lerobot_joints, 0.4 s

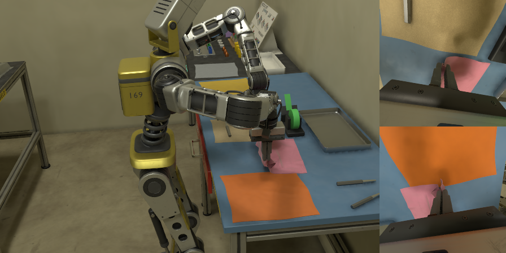R joints 100 55 -114 123 86 -73 -20, 356 -208 947, 0 0 -100, -100 4 0, 2. L joints 113 3 -130 103 109 -50 -8, 372 3 936, 1 0 -100, 100 -4 1, 9. Torso joints 463. Base. Camera 40 -1479 1713, 4 90 -44, 100 -8 -6
{"right_j1.pos": 99.6, "right_j2.pos": 55.2, "right_j3.pos": -114.1, "right_j4.pos": 123.5, "right_j5.pos": 85.7, "right_j6.pos": -73.4, "right_j7.pos": -20.1, "right_grip.pos": 2, "left_j1.pos": 113.5, "left_j2.pos": 3.4, "left_j3.pos": -129.5, "left_j4.pos": 103.0, "left_j5.pos": 109.4, "left_j6.pos": -50.2, "left_j7.pos": -8.2, "left_grip.pos": 8, "t1.pos": 462.7, "forward.pos": 0.0, "left.pos": 0.0, "turn_left.pos": 0.0}

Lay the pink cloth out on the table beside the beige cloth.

{"right_j1.pos": 97.2, "right_j2.pos": 58.0, "right_j3.pos": -117.1, "right_j4.pos": 131.3, "right_j5.pos": 78.7, "right_j6.pos": -71.7, "right_j7.pos": -11.7, "right_grip.pos": 0, "left_j1.pos": 114.1, "left_j2.pos": 1.5, "left_j3.pos": -130.9, "left_j4.pos": 108.6, "left_j5.pos": 105.9, "left_j6.pos": -46.7, "left_j7.pos": -2.4, "left_grip.pos": 7, "t1.pos": 459.4, "forward.pos": -0.1, "left.pos": -0.1, "turn_left.pos": 0.0}
